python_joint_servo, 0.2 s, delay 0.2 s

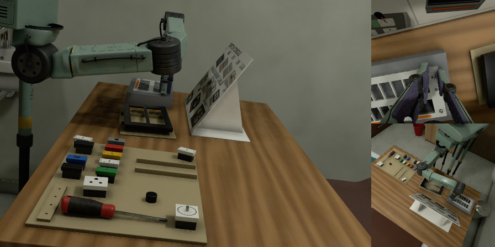R joints -11 100 -79 97 -79 99 -76, 480 448 69, 0 0 -100, 10 -99 0, 15. Torso joints 584. Base. Camera 939 -1144 454, -21 93 -29, 96 26 14
arm.servo_j([-0.194, 1.738, -1.380, 1.687, -1.379, 1.734, -1.329])
arm.gripper.move(0.015)
torso.move(0.584)
base.move(0.000, 0.000, 0.000)

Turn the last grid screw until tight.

arm.servo_j([-0.208, 1.749, -1.393, 1.674, -1.372, 1.724, -2.202])
